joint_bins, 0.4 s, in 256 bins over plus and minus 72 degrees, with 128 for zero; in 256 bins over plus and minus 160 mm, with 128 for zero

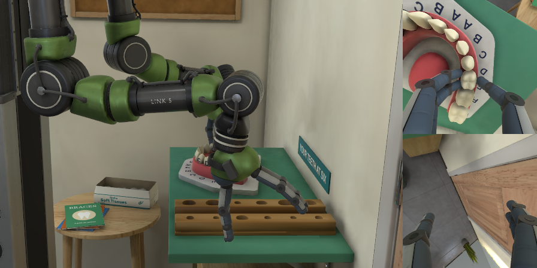R joints 6 -4 101 0 -107 0, 488 -263 169, 50 -5 -87, 86 -9 50, 126, tips 0 -75 146, 12 74 147, -12 74 147. L joints 40 0 79 -40 -75 -92, 330 522 70, 0 -1 -100, -48 88 -1, 24, tips 0 20 145, 12 -22 146, -12 -21 147. Torso joints 845. Base. Camera 473 -1195 581, -10 96 -27, 99 11 2

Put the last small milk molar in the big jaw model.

128 128 128 128 128 128 255 128 128 128 128 128 128 128 128 128 127 121 152 130 114 119 77 128 136 128 128 122 128 128 121 128 128 128 128 128
